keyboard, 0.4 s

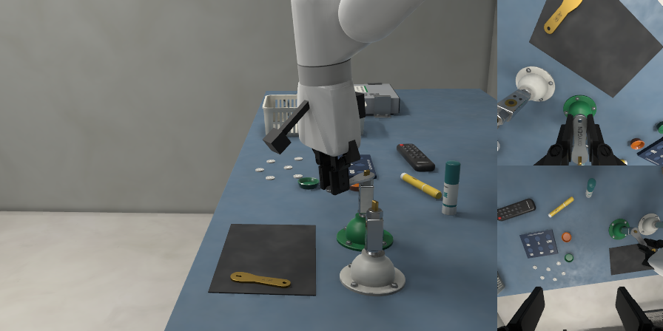R 163 103 1027, 0 100 0, -27 0 -96, 89. L 121 288 811, 10 99 6, -48 0 88, 18. Camera 414, -1 31 95, 100 3 0

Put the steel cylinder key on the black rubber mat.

L> r2 s1 x18
